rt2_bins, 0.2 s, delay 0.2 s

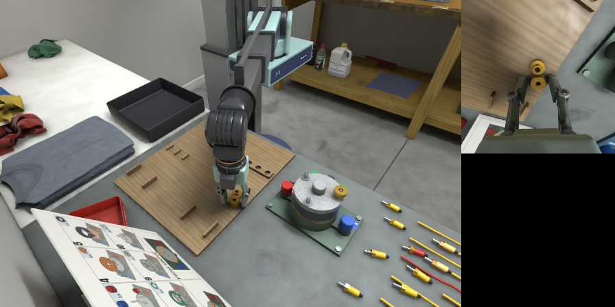R 454 -681 33, 0 1 -100, 87 50 0, 42. Camera 762 -977 581, -53 51 -68, 73 68 -6

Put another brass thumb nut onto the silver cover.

0 128 128 128 128 128 128 208
